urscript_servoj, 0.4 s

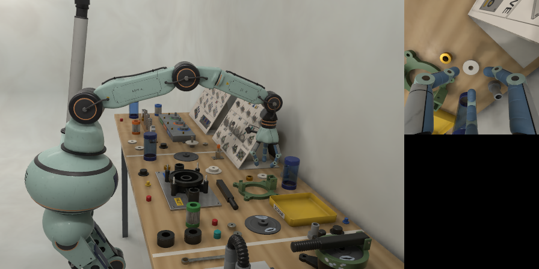R joints 9 59 45 1 70 -17, 660 -113 67, -1 0 -100, 99 12 -1, 52, tips 0 -34 147, 29 17 146, -29 17 146. Torso joints 289. Base. Camera -15 -1473 641, 27 91 -30, 96 -27 5
servoj([0.1652, 1.0227, 0.7928, 0.0172, 1.2135, -0.2887])
rq_move(161)
set_thumb([0.000, -0.034, 0.147])
set_index([0.029, 0.017, 0.146])
set_middle([-0.029, 0.017, 0.146])
set_torso([0.289])
set_base([0.000, 0.000, 0.0000])

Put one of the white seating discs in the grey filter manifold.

servoj([0.1668, 1.0805, 0.8007, 0.0180, 1.1477, -0.2916])
rq_move(160)
set_thumb([0.000, -0.035, 0.147])
set_index([0.030, 0.017, 0.147])
set_middle([-0.030, 0.018, 0.147])
